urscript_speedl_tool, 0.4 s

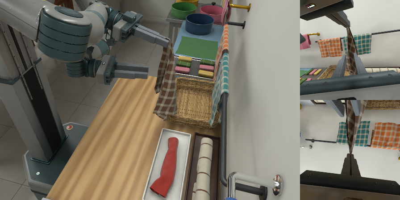R 63 369 701, 90 19 -39, 40 -4 92, 2. L -4 497 709, 100 2 -7, -7 -1 -100, 30. Base. Camera 1616, 2 67 75, 100 -3 0

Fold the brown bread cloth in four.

speedl(in_tool([-0.025, 0.062, 0.032, 0.28, -0.01, 0.04]), a=5) # right
rq_move(255) # right
speedl(in_tool([-0.036, -0.037, 0.060, 0.26, -0.09, -0.02]), a=5) # left
rq_move(196) # left
set_base([0.000, 0.000, 0.000])
